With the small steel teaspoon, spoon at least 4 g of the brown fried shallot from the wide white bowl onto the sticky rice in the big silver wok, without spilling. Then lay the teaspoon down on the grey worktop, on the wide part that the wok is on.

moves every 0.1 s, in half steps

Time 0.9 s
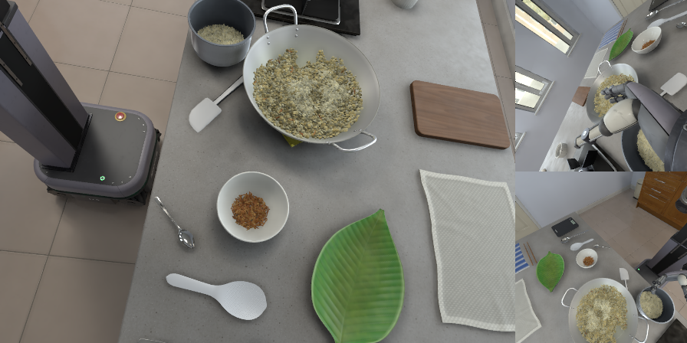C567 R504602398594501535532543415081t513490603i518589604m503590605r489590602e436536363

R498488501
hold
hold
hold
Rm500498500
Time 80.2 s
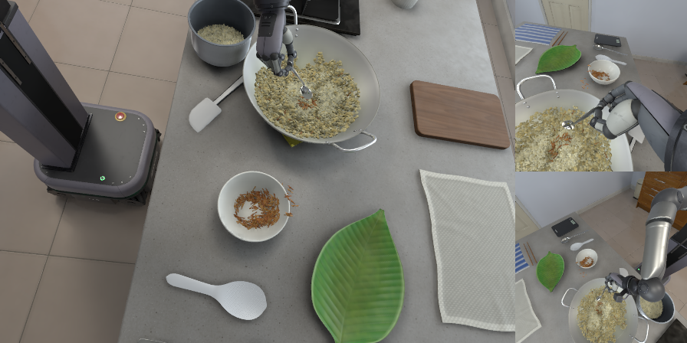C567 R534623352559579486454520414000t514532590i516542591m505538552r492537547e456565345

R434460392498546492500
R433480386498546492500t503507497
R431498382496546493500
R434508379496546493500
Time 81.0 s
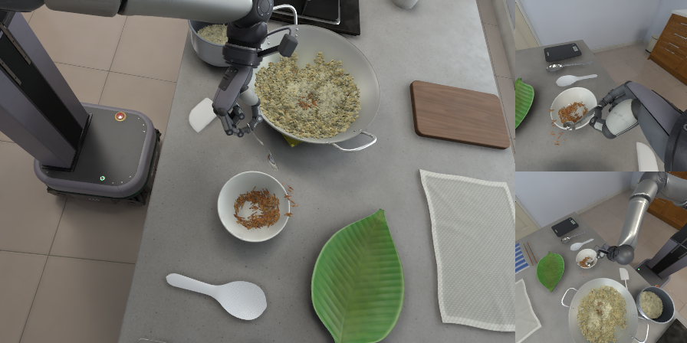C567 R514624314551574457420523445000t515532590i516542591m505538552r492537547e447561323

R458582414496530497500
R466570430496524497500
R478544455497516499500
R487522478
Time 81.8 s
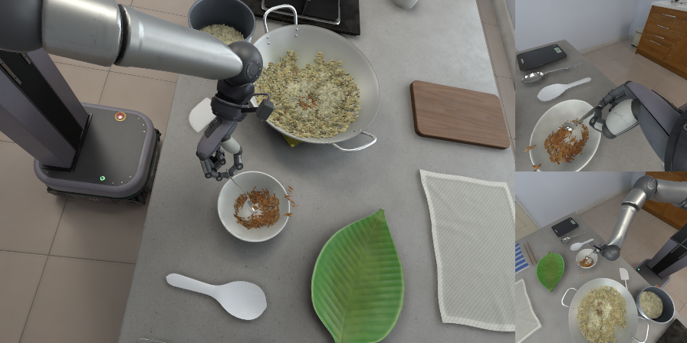C567 R508637299545572447412524458000t515532590i516542591m505538552r492537547e446568318

R489508514488502503500e512512510
R481520525477504511500
R475532535468506516500
R475538535466508517500
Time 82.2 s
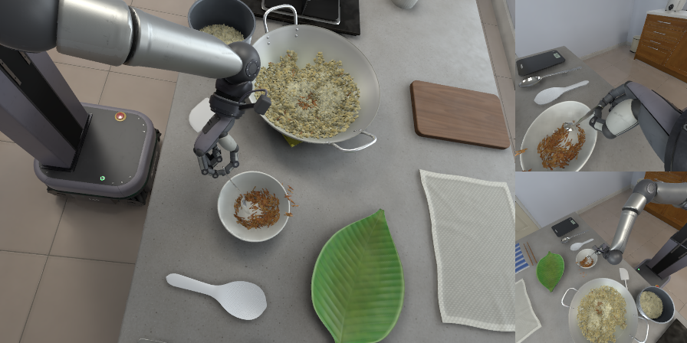C567 R506640302540569440411516458000t515532590i516542591m505538552r492537547e449571321

R479542526475506512500
R488540517487506504500
R506534517497508495500
R525528523503512488500
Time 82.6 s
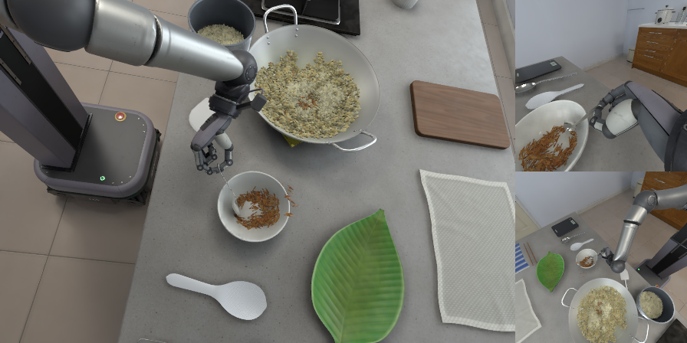C567 R504647305535564432409507460000t515532590i516542591m505538552r492537547e453577327

R542520531505514482500
R550514534505512478500
R548508530506512472500
R538504524507510470500
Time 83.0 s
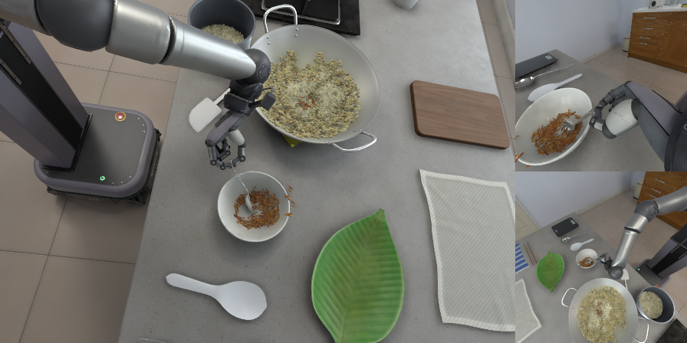C567 R510649309536562431407517467000t516532590i516542591m505538552r492537547e456583333

R525502515511510463500
R513502509514508460500
R502502504516504456500t501508496
R496504502518502455500
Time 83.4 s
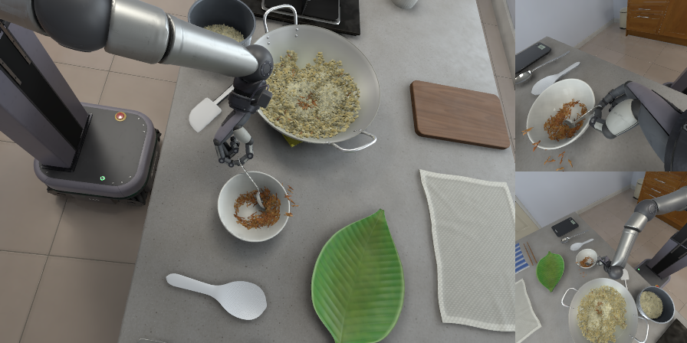C567 R515650311546558433412540474000t515532590i516542591m505538552r492537547e455581330

R493504499519500453500
R492504497520502455500
R490504498520502455500
R490504498521502456500
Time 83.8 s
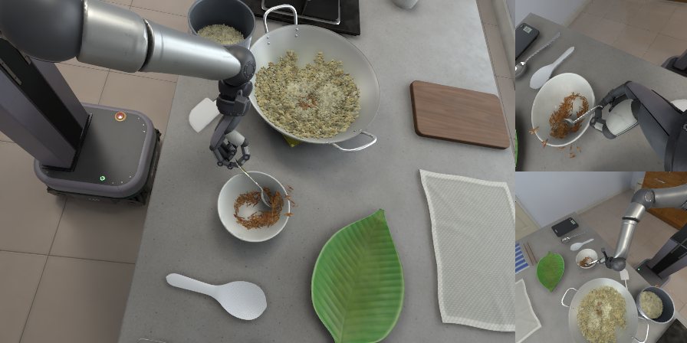C567 R514651311560551438425563480000t515532590i516542591m505538552r492537547e450576321

R491504500524504457500
R492504502526504458500
R494502501527506460500
R495500503527508460500
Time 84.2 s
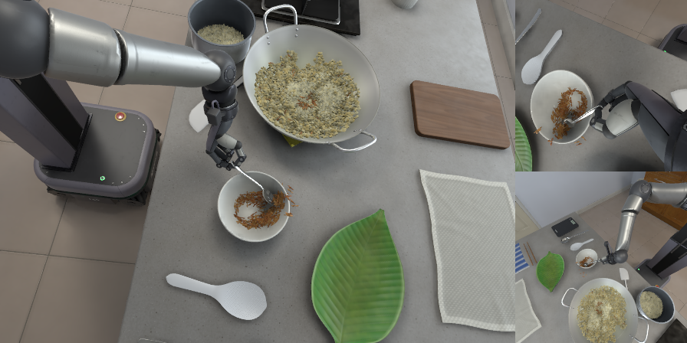C567 R514652310570544443442581492000t515532590i516542591m505538552r492537547e444574312

R492498502526510458500
R490498503524512457500
R487498502521512456500
R487498502518512455500
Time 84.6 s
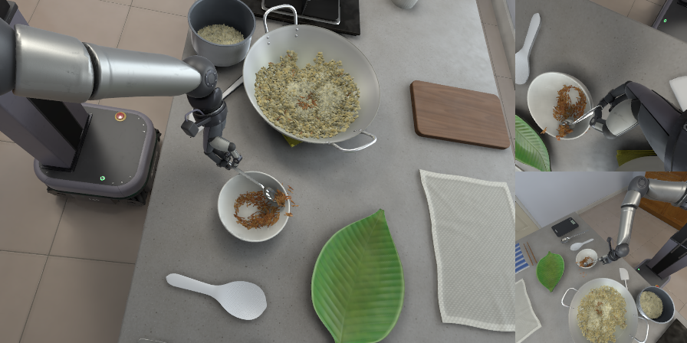C567 R513652310575535444462592507000t515532590i516542591m505538552r492537547e437574305

R487496502515510453500
R488496499508508452500
R488494497501506453500
R489490496495504453500
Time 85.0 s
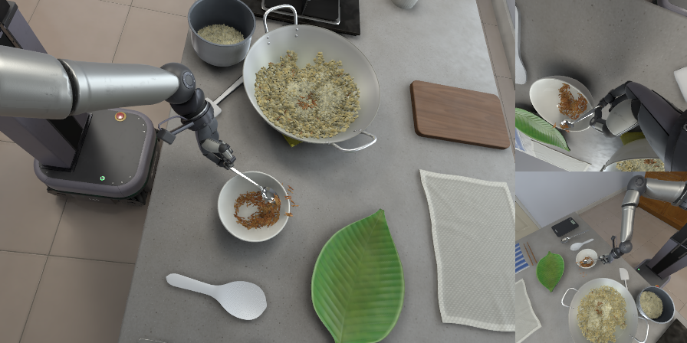C567 R511651310579518442488598514000t515532590i516542591m505538552r492537547e432576300

R489482496491500458500
R491476495485500465500
R494480496487500478500
hold
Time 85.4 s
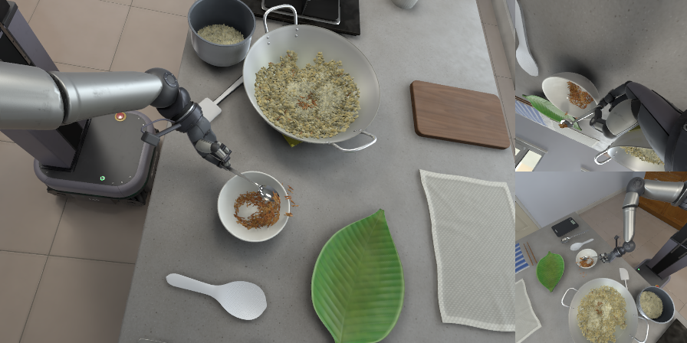C567 R509648309581498441508599508000t515532590i516542591m505538552r492537547e429579298

hold
hold
R499498503499500498500
hold
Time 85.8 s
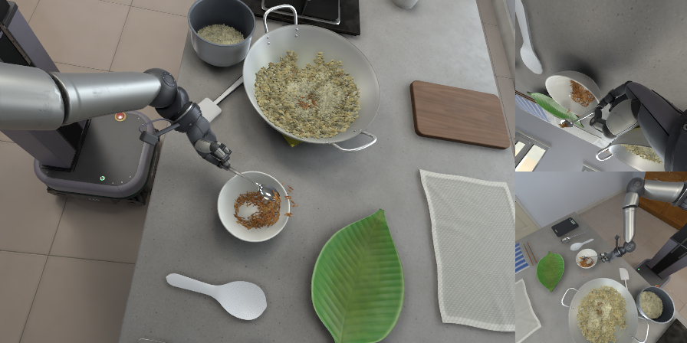C567 R510647309581496441510599506000t515532590i516542591m505538552r492537547e429580298

hold
hold
hold
hold
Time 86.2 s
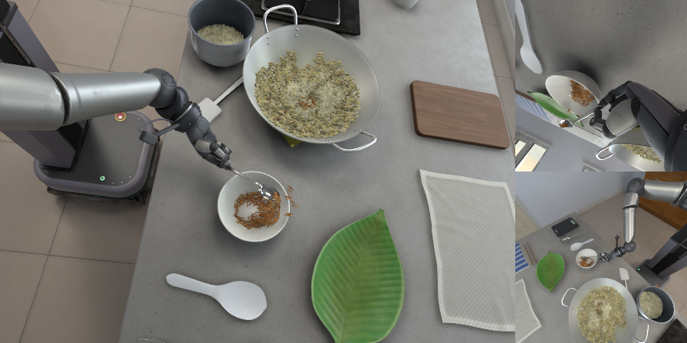C567 R510647309581495441511599506000t515532590i516542591m505538552r492537547e430580298

hold
hold
hold
hold
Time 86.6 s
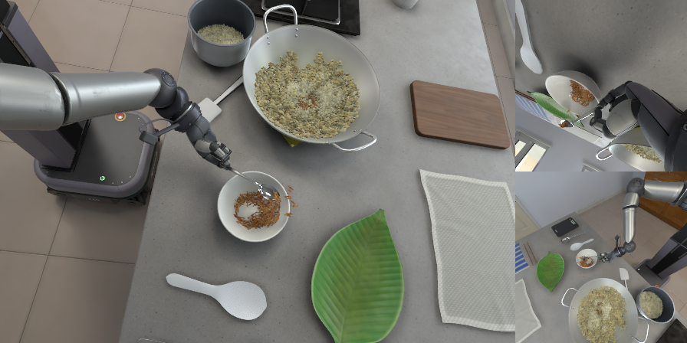C567 R510647309581495441511599506000t515532590i516542591m505538552r492537547e430580298

hold
hold
hold
hold
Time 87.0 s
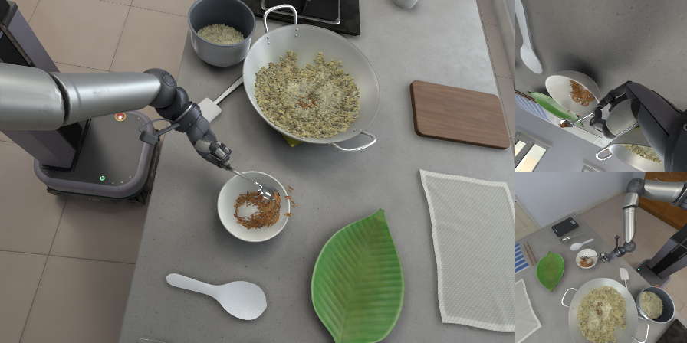C567 R510647309581495441511599506000t515532590i516542591m505538552r492537547e430580298

hold
hold
hold
hold
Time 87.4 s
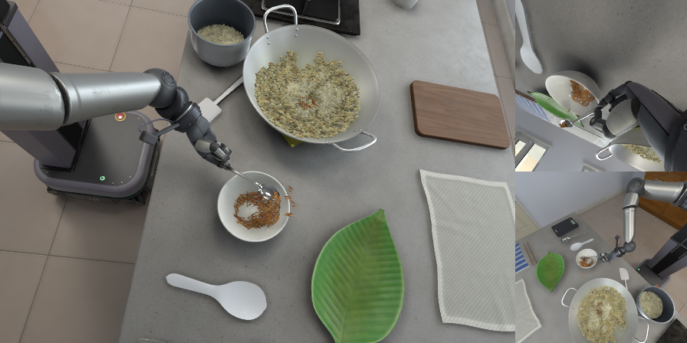C567 R510647309581495441511599506000t515532590i516542591m505538552r492537547e430580298

hold
hold
hold
hold
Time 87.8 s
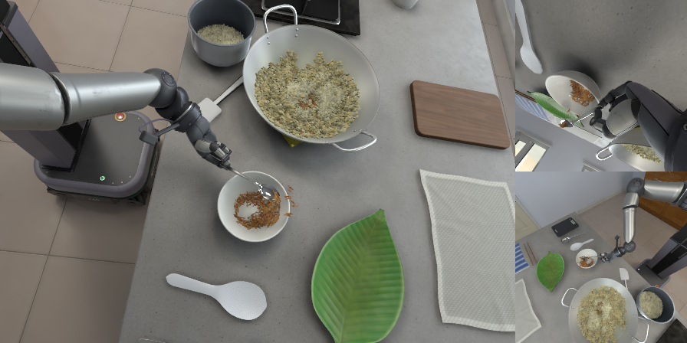C567 R510647309581495441511599506000t515532590i516542591m505538552r492537547e430580298

hold
hold
hold
hold
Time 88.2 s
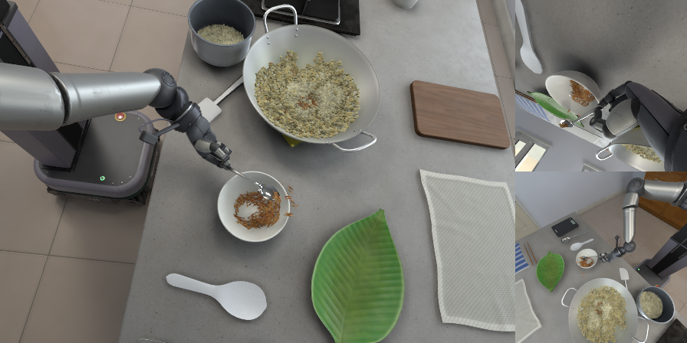C567 R510647309581495441511599506000t515532590i516542591m505538552r492537547e430580298

hold
hold
hold
hold
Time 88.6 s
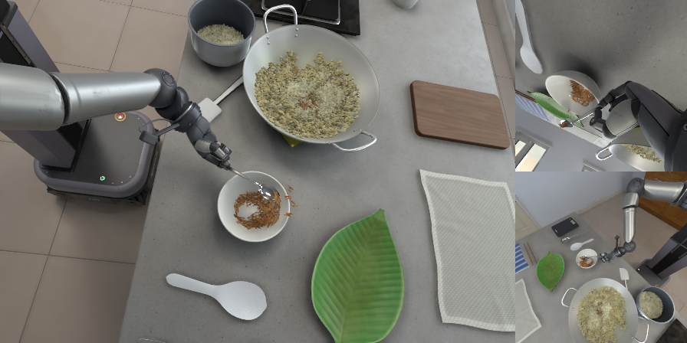C567 R510647309581495441511599506000t515532590i516542591m505538552r492537547e430580298

hold
hold
hold
hold
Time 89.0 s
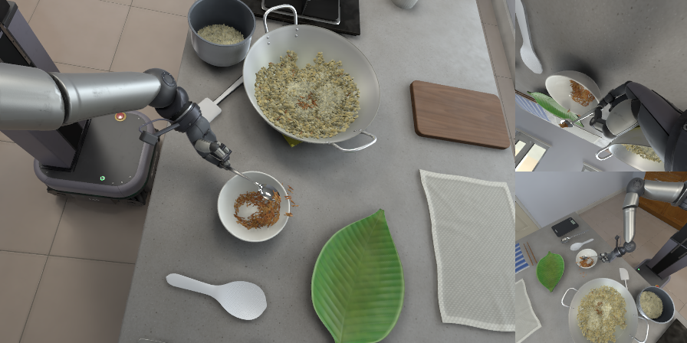C567 R510647309581495441511599506000t515532590i516542591m505538552r492537547e430580298

hold
hold
hold
hold
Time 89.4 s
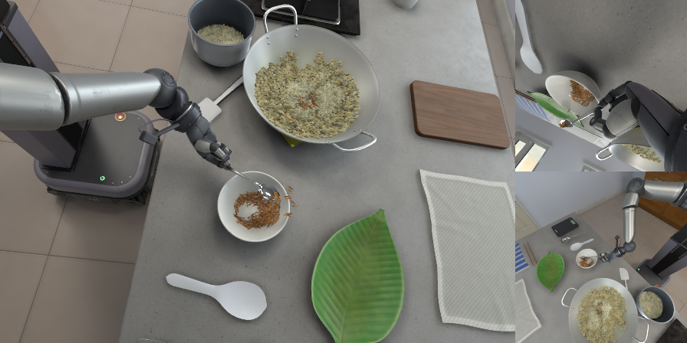C567 R510647309581495441511599506000t515532590i516542591m505538552r492537547e430580298

hold
hold
hold
hold
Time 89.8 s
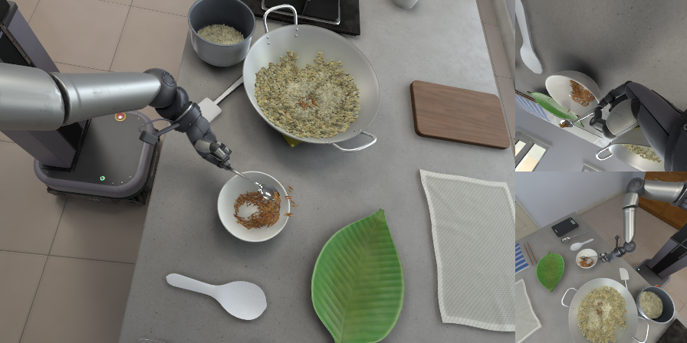C567 R510647309581495441511599506000t515532590i516542591m505538552r492537547e430580298

hold
hold
R500488513498494501500
R504476527499488503500
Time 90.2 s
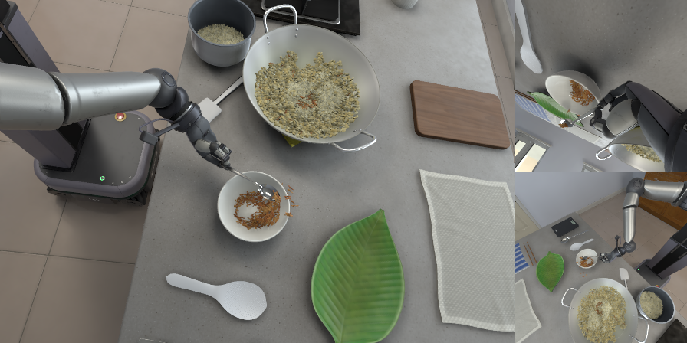C567 R510647309581495441510599506000t515532590i516542591m505538552r492537547e429580298

R506462544497482504500
R509452556498478505500
R511448564496474506500
R514450569496472506500
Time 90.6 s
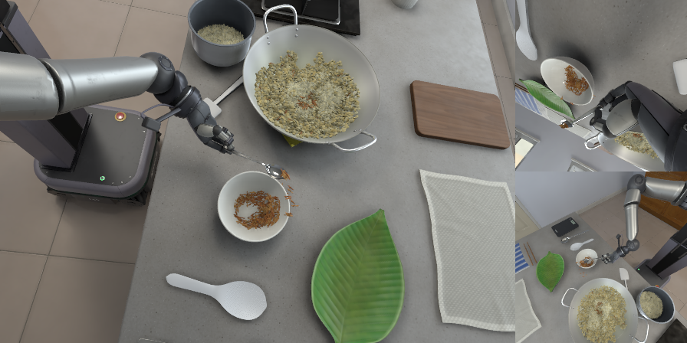C567 R511640317587497451507600506000t515532590i516542591m505538552r492537547e429576298

R516460574495470507500
R520470582494468505500
R523478587495464507500
R526482590495464507500
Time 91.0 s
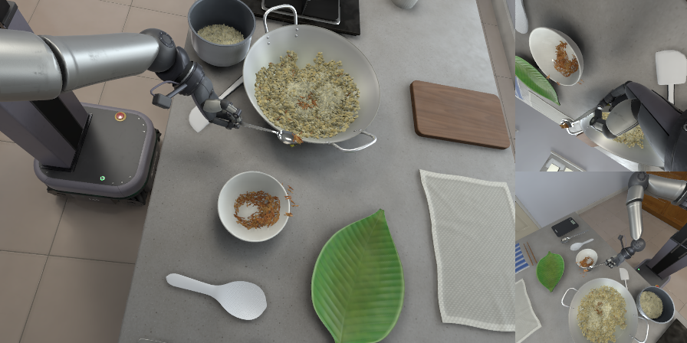C567 R514635330594499467502600504000t515532590i516542591m505538552r492537547e432572301

R526484590494464510500
R527484587491464513500
R527486578485466525500
R526486567477468540500
